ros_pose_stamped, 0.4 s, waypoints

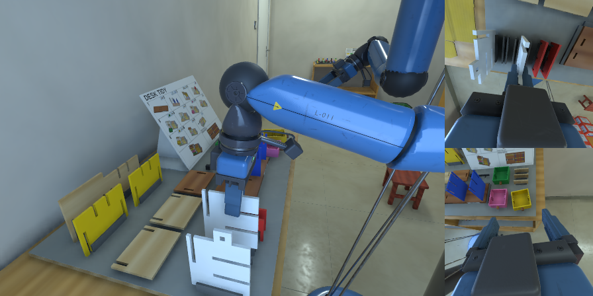R 304 -473 1060, 72 26 -64, 34 -94 1, 94. L 354 238 970, 9 2 -100, 17 -99 0, 10. Base. Camera 188 583 1267, 43 -80 -42, -89 -46 -4
right_pose: {position: {x: 0.3038, y: -0.4731, z: 1.0597}, orientation: {x: -0.893, y: -0.158, z: -0.416, w: 0.070}}
right_gripper: {position: 0.0940}
left_pose: {position: {x: 0.3542, y: 0.2381, z: 0.9697}, orientation: {x: -0.996, y: -0.084, z: -0.043, w: 0.005}}
left_gripper: {position: 0.0102}
base: {forward: 0.0000, left: 0.0000, turn_left: 0.000}

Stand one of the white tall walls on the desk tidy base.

right_pose: {position: {x: 0.3042, y: -0.4734, z: 1.0597}, orientation: {x: -0.893, y: -0.158, z: -0.416, w: 0.070}}
left_pose: {position: {x: 0.3852, y: 0.1593, z: 1.0117}, orientation: {x: -0.996, y: -0.080, z: -0.030, w: 0.008}}
left_gripper: {position: 0.0000}
base: {forward: 0.0000, left: -0.0001, turn_left: 0.000}
